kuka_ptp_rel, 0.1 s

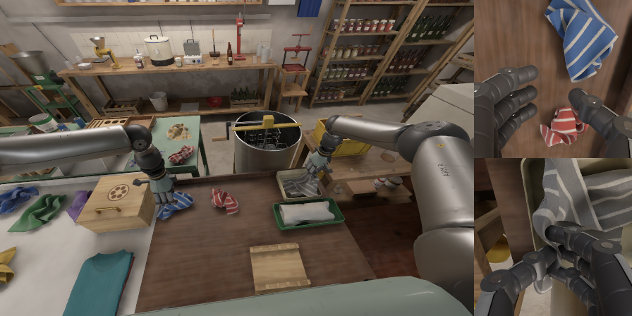R joints 90 43 -124 57 -60 17 19, 608 -468 119, 0 -1 -100, -1 100 -1, 0, tips 0 -5 143, 23 2 145, 0 12 148, -23 0 144. L joints 96 42 -111 104 -72 0 -30, 507 232 186, -1 0 -100, 100 -1 -1, 32, tips 0 26 145, 23 -24 147, 0 -24 146, -23 -24 147. Torso joints 853. Base. Camera 136 -10 780, 68 -7 -73, -11 -99 0

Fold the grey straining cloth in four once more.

L: GRIP(32.2)
